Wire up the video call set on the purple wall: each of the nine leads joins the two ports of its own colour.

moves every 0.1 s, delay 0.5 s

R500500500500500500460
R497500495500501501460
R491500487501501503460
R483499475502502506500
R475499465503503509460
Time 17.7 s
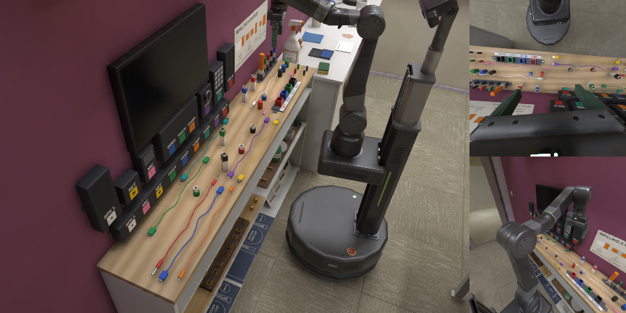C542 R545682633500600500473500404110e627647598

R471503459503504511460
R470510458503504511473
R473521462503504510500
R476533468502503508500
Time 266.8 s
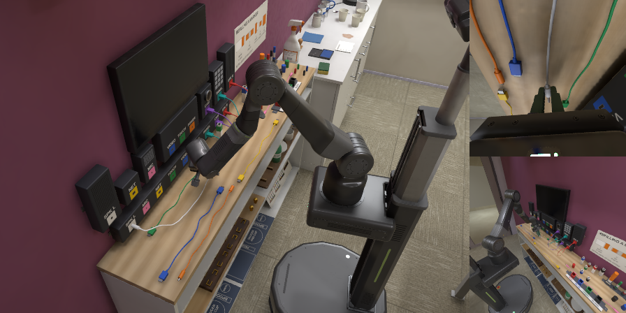C542 R474769521509591542402500521011e523642486

R485459469500481500500
R485462468500481500500
R485464467500482500500
R484466465500482500500
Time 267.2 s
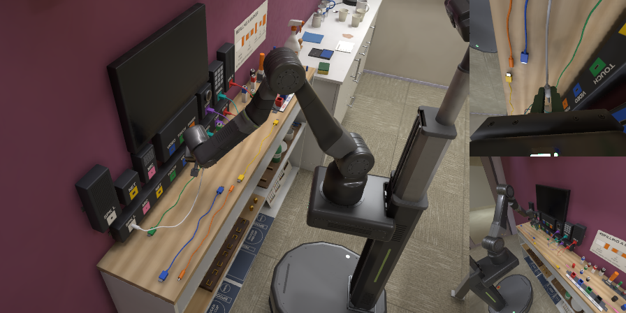C542 R470748512502591542400500505011e535632483

R483467463500482500500
R481472459500482500500
R480478456500483500500
R479486452500484500500
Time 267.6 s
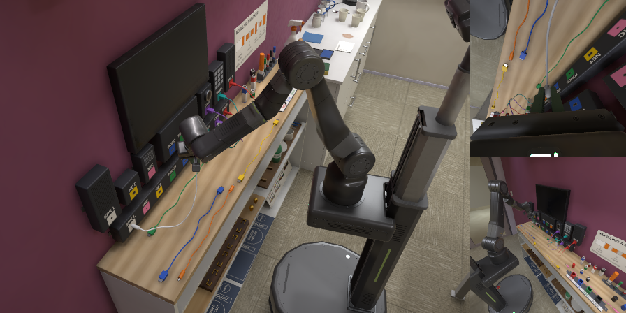C542 R464731499490590541403500477011e545626479

R479491451499486500500
R478493450499487500500
R478494451500487501500
R478495451500486501500
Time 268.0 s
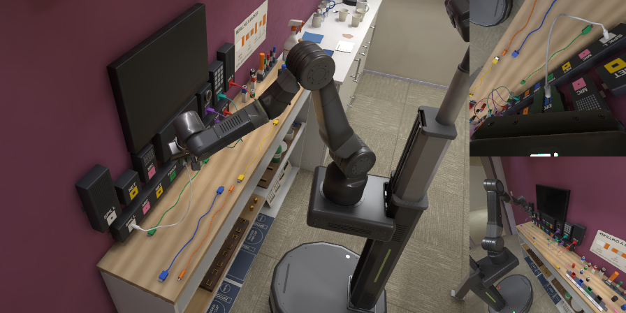C542 R456717483480590538412501452011e549624474

R478496451499486500500
R476501454499486500500
R473510459500486501500
R470524472500487501500
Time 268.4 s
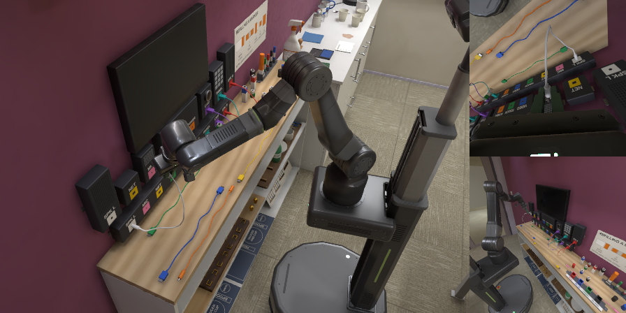C542 R446713461473591532425501434011e545628466

R469535486499489500500
R472539497499491500500
R477537502499493501500
R485530503500496501500
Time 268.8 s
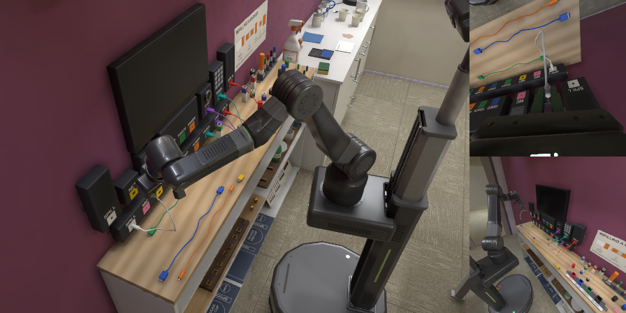C542 R436712440467591526440501420011e539636457

R491522504
R497512503
hold
hold
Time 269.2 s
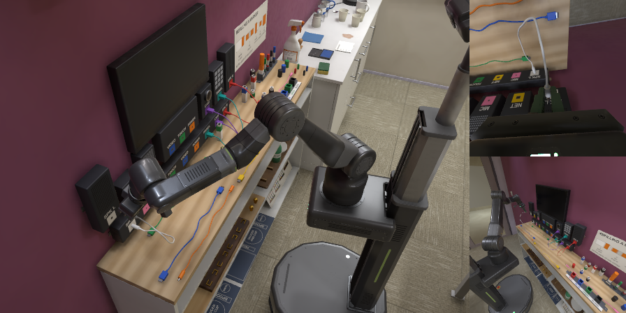C542 R424723432463591520453501412011e528649451

hold
hold
hold
R501498501
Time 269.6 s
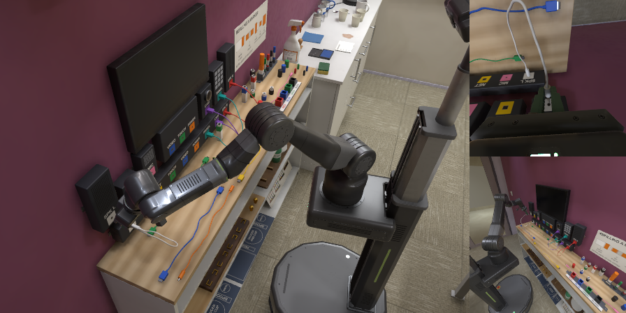C542 R417736433462591519457501410011e523655450

R501498502
hold
R502498501
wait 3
R498500503500500501500
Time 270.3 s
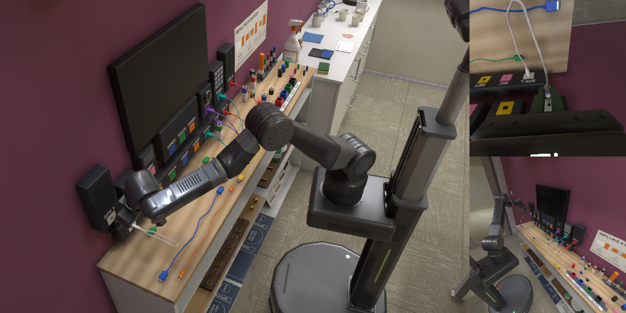C542 R417736433462591519457501410011e523654450

R495500504500499502500
R495500504
R497499503
R498498502
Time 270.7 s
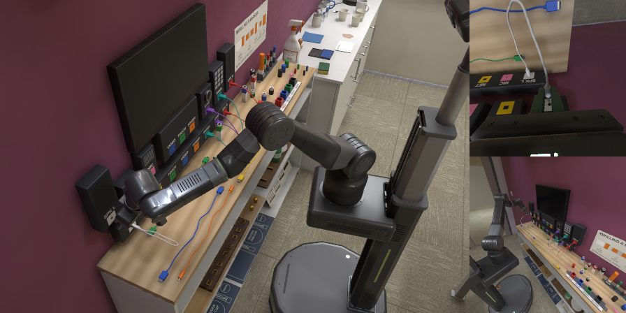C542 R417735433462591519457501410011e523654450

R497498502
R495498503
R494499504
R493499506
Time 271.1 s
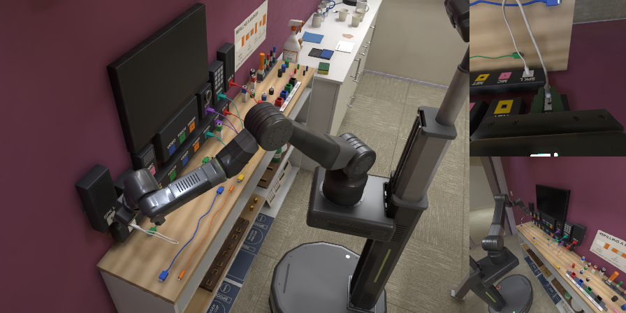C542 R415736434460590518458500409011e522655451

R491499507
R488499507
R484499509
R484499509
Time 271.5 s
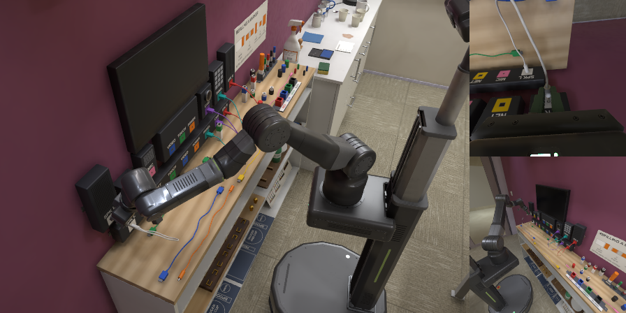C542 R413736435460590518458500409011e521656451

R483499509
R487499507
R489499506
R494499504
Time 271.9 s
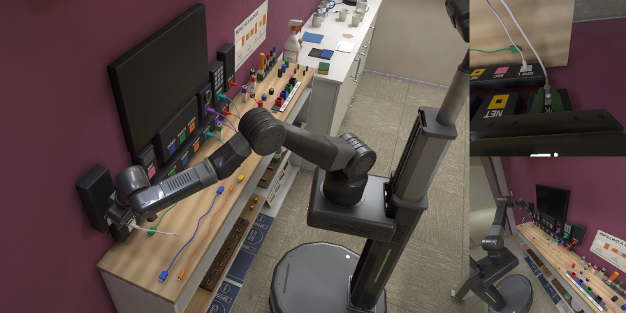C542 R409736437461590518458500409011e518660452

R498499502
R499499502
hold
R498499503
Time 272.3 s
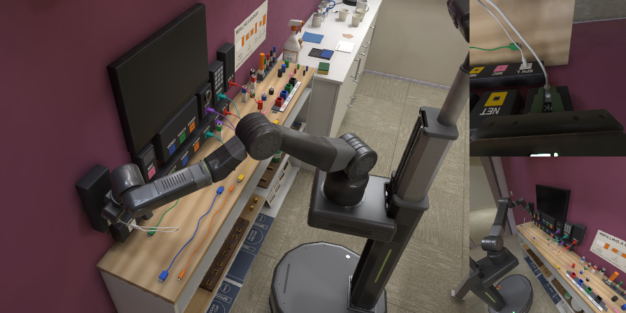C542 R407736438463591518458501409011e515664452

hold
hold
R499499502
R501499502500500502510
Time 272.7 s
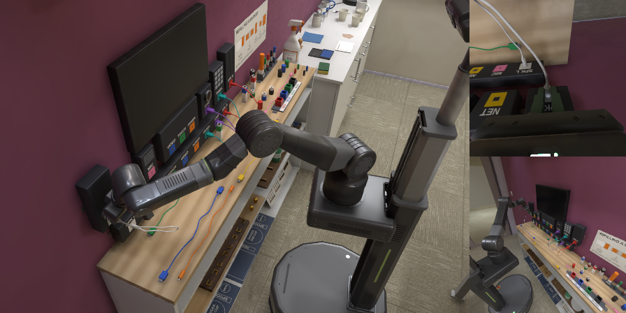C542 R407736438462591518458500409011e516662452

R501499501
hold
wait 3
R502497500
R505489499
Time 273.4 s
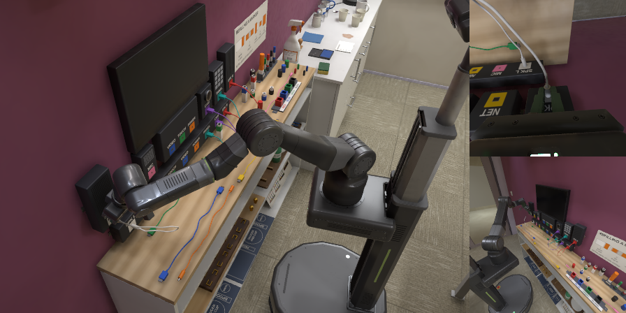C542 R407736438461590517458499409011e517661452

R511479498
R521470501500498500500
R531468506500496500500
R540476517500492500500
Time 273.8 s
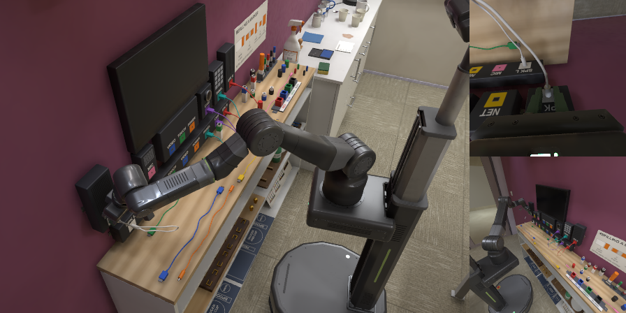C542 R407736438460590518458499409021e517661452

R545488526501489500500
R547494531501488499500
R547495531500488499500
R547495531500489499500
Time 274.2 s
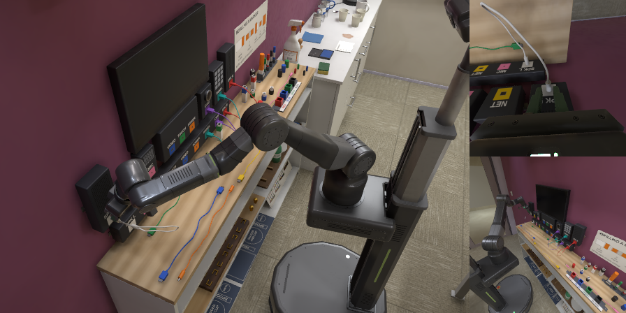C542 R412728437460590517459499409021e521654453

R548495531500489500500
R547495530500488500500
R544495529501489499500
R535497523501492499500
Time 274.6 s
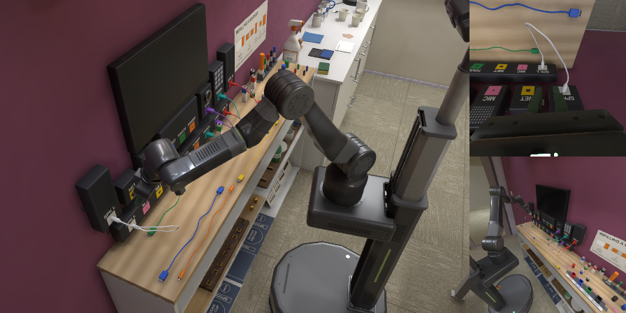C542 R430722446458590512473500404021e537635462

R525498516500494500500
R513499508
R505499503500499499500
hold
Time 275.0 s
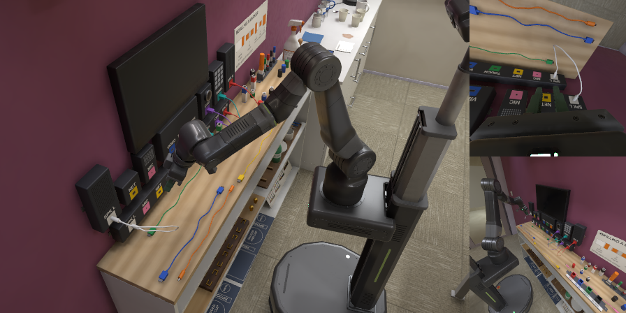C542 R450720459456590504490500400021e554622473

hold
hold
hold
B500497500
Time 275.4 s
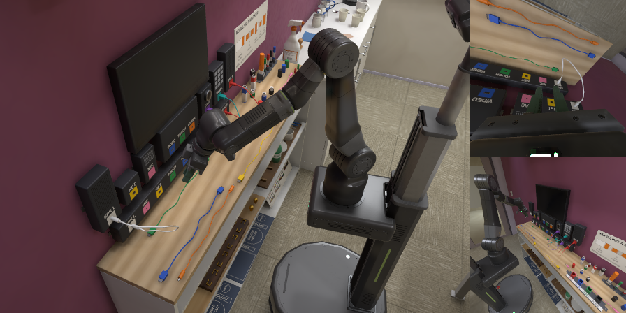C542 R461719467456590500500500400021e563617479

B498490500
R501499502 B496480500
B494469500
B493459500
B491451500
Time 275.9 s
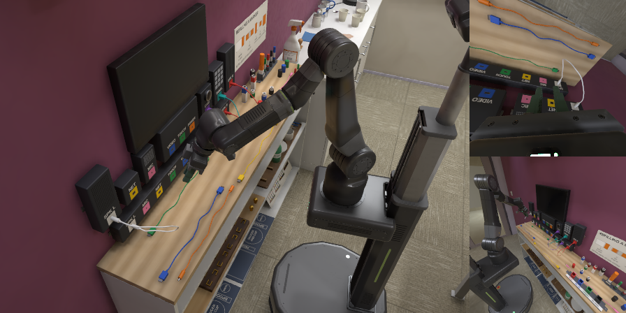C542 R461719467457590500500500400021e563617479

B490444501
B489439501
B488435500
B487434500
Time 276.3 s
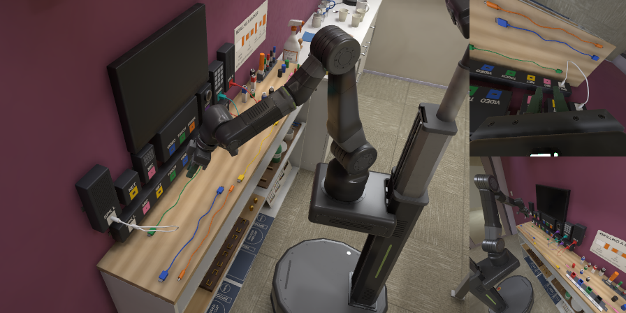C542 R464719473457590501500501400021e567617486

B487434500
B488435501
B489438500
B490444500
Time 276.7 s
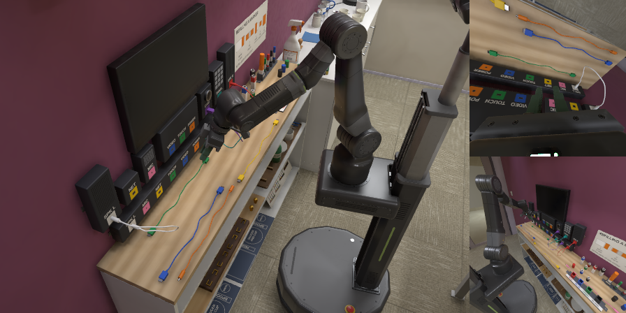C542 R474719495457590500500500400021e577617507

B491451500
B492459501
B494468500
B496478500
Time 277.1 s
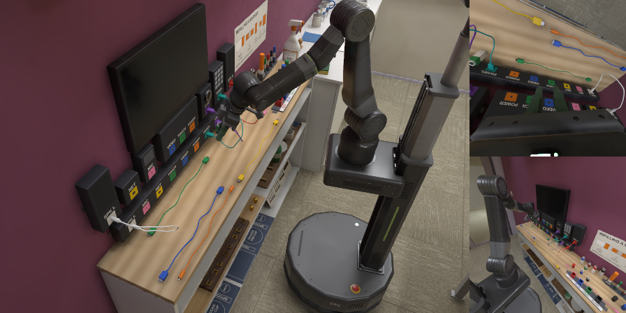C542 R486719521457590500500500400021e589617533

B498489500
hold
hold
hold
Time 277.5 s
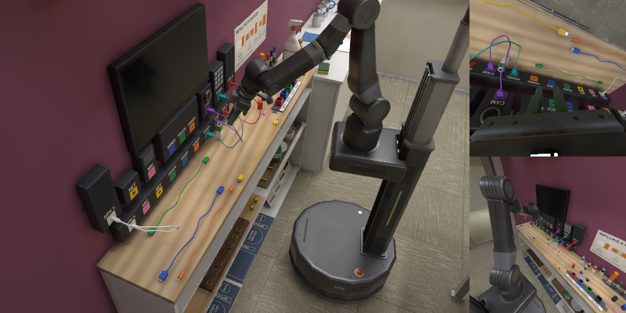C542 R496719542457590500500500400021e598617553

hold
R502500502500499500503
R504503508500497500500
R508506517500493500500
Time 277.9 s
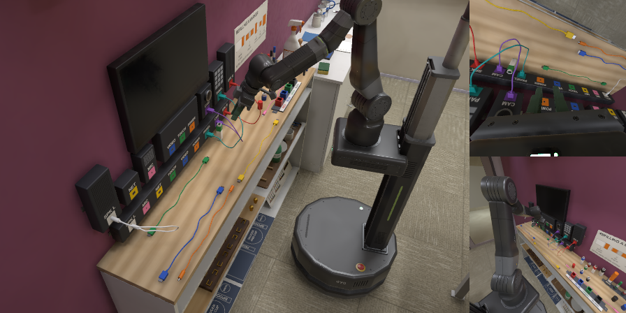C542 R498719547457590500500500400021e601617559

R513510528500489500500
R516514536500485500500
R519515542501483500500
R520515546502482501500
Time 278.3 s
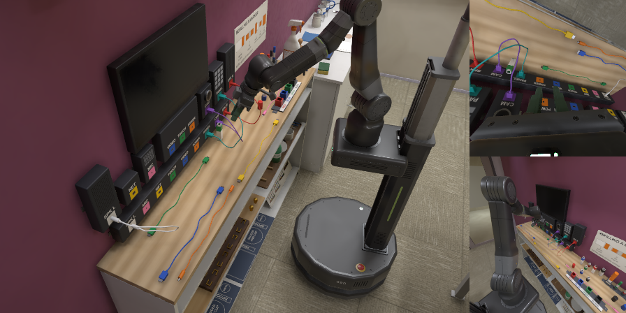C542 R498719547457590500501500400021e601617559

R521515547503482501500
R521515547503482501500
R521515546503482501500
R521515546503482500500
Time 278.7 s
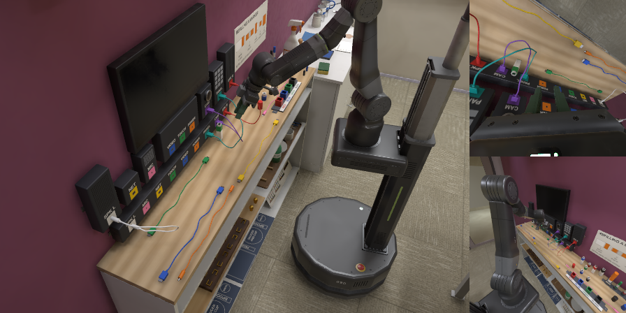C542 R503724557457590493516500401024e603616564

R521515546503482500500
R521515547502482501500
R521515547502482502500
R520515547503482502500
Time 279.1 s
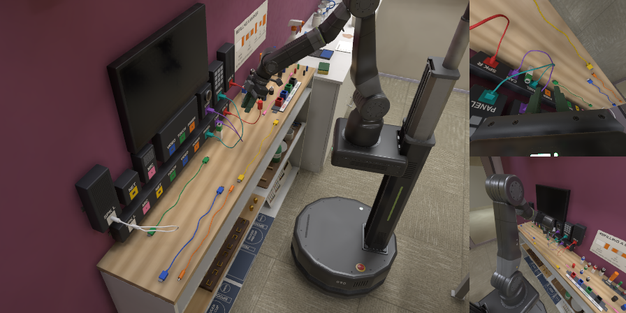C542 R511730577459590485541504409024e603615572

R520516546503482501500
R521518545502482501500
R520523542502485502500
R518530538502487501500
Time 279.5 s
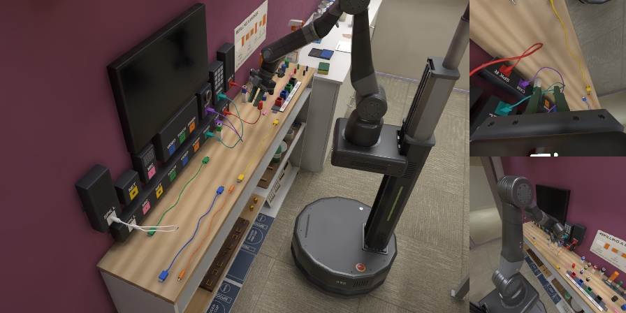C542 R520737597463590477563507423024e600617582

R515535532501490500500
R512537527500493500500
R509531520501495500500
R507522513501497500500
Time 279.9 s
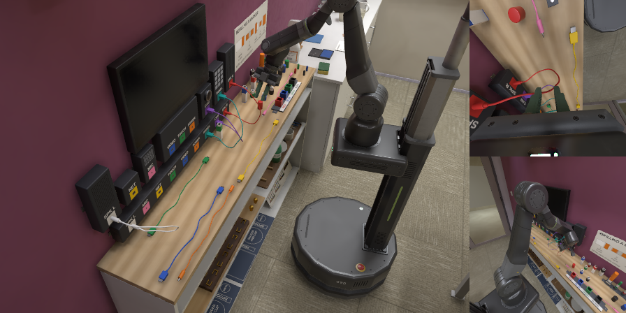C542 R529744617467590470581510442024e595621594

R504510505
R502503501
hold
hold
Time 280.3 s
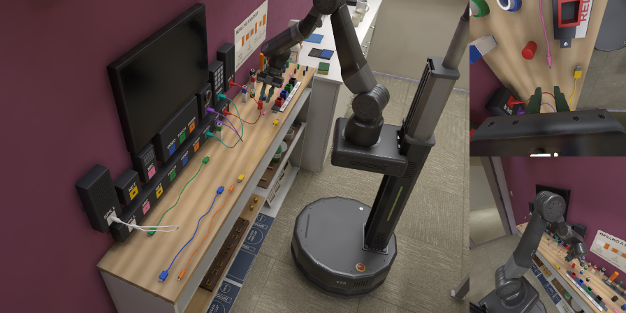C542 R535759632471590466589512456024e587630609

hold
hold
R500499497
R500499496
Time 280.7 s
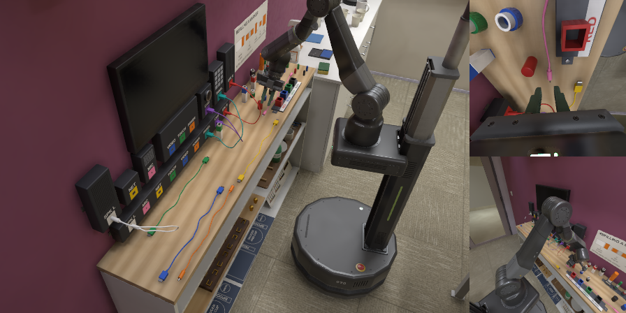C542 R537765636472590466590512458024e584634614

R500499497
hold
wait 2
R501507500
R501515500
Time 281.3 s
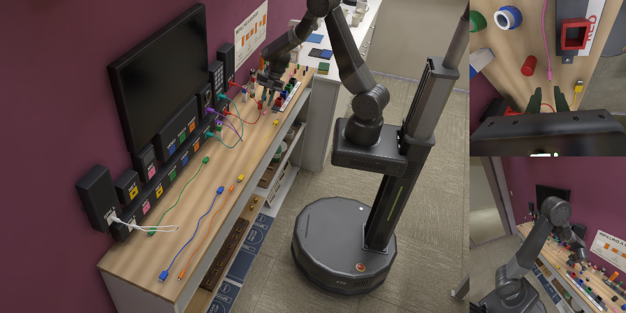C542 R537765635472590466590512458024e584633614

R501520501
R502520500
R502518499
R501515499
R500509499
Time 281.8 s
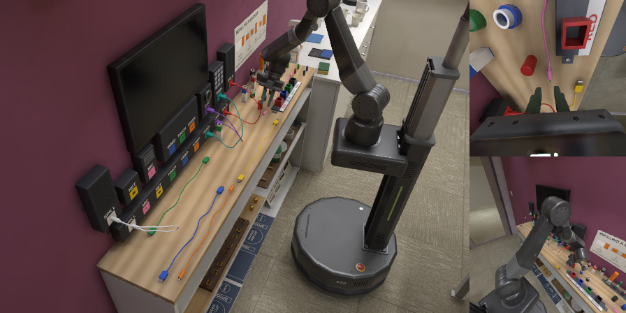C542 R537766635472590466590512458024e583634614

hold
R501499499
R501499499500500500476
hold
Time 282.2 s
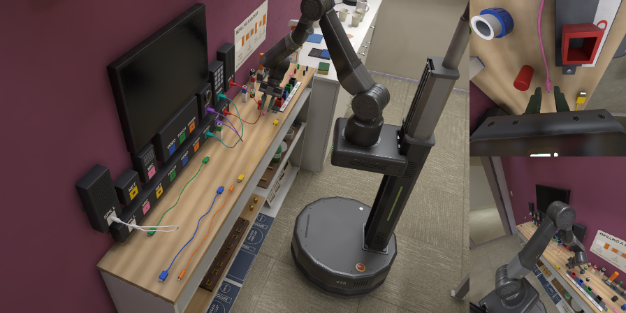C542 R537775635472590466590512458024e579639618

hold
hold
hold
hold
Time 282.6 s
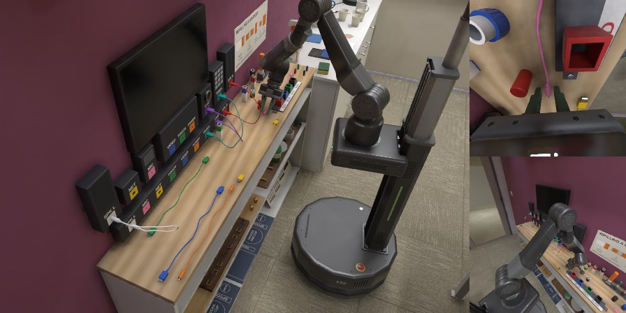C542 R537777635472590466590512458024e578641619

R501499499
R501497499
R501493500
R501488500
R501483501
R501478502500501500500
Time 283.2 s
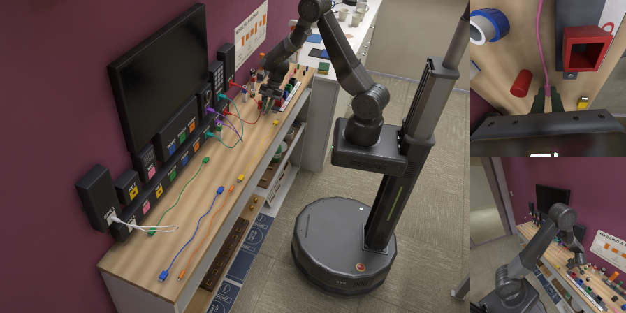C542 R537777635472590466590512458011e578641619

R501474505499503500500
R501470507498505500500
R500466509498507500500
R499462512497508500500
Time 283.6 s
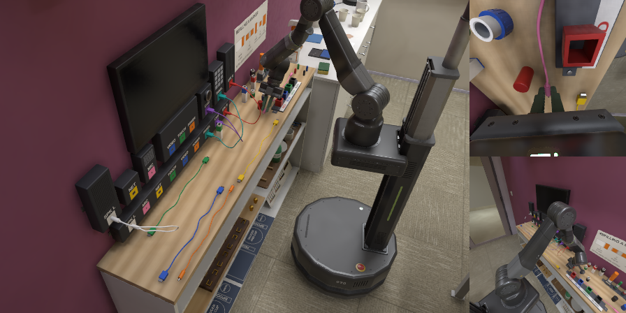C542 R537774635472590466590512458011e579639618

R499459514496510500500
R498458517496512500500
R498459519495514500500
R498461521494516501500
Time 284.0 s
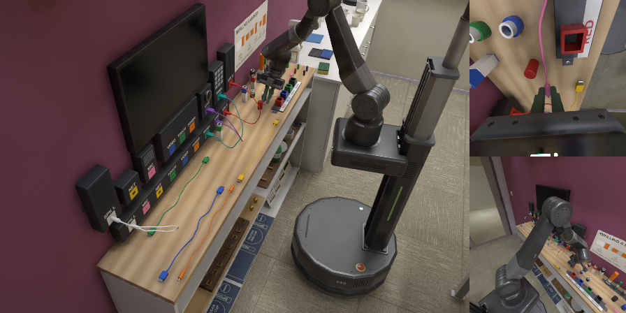C542 R537762638470589466588511453011e585633615

R498462524494517502500
R499463526495517502500
R501465528495518502500
R503465530495518503500
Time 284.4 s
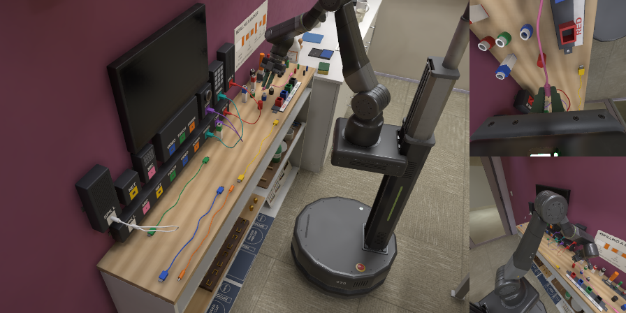C542 R536745645465588467579508439011e594627612

R505466532496518503500
R506467535497518503500
R508467537497518504500
R510468540498518505500
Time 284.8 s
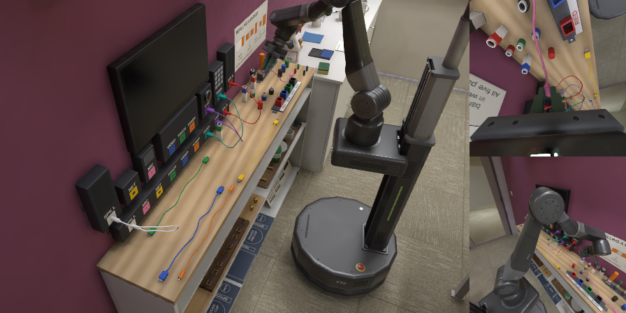C542 R535729656455584469561503421011e601624611

R512469543499518504500
R514469544499518504500
R514468544500518504500
R514467543500517504500
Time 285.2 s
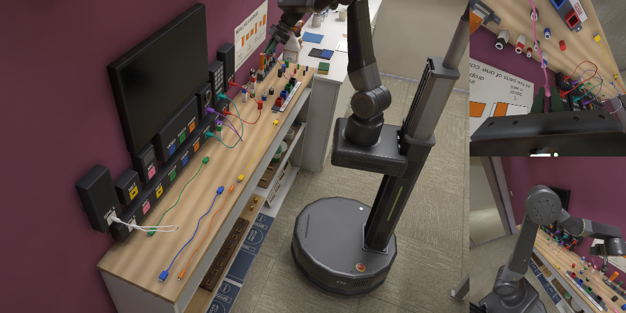C542 R537715671444580478537500407011e608622611

R514466541500516504500
R515464539501516504500
R515462538501515503500
R514460534501514502500
